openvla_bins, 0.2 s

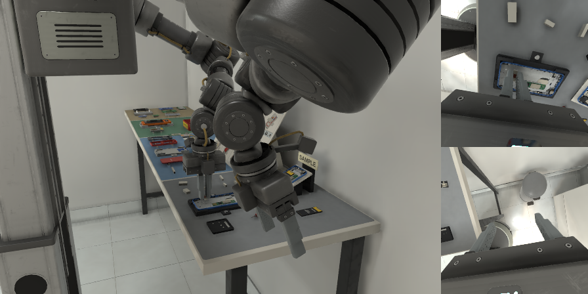R 100 144 535, 35 88 32, 35 19 -92, 83. L -45 134 929, 0 96 29, 94 -10 33, 8. Base. Camera 430, 0 -96 -29

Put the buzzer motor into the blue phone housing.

128 128 128 128 128 128 192 128 133 130 126 126 127 13 128 128 128
